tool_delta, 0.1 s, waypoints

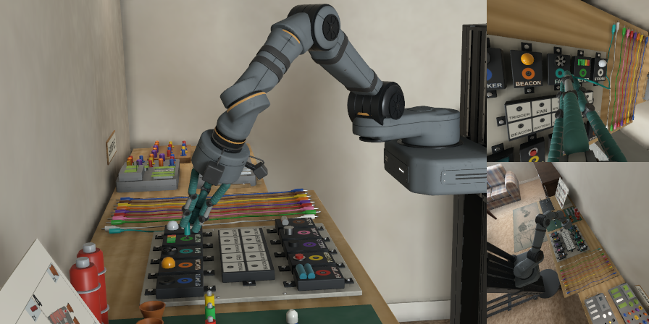R -120 422 1385, -40 87 31, -70 -50 51, 15. Camera 515, -1 21 98, 100 3 0

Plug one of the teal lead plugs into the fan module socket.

R508496513499500500485
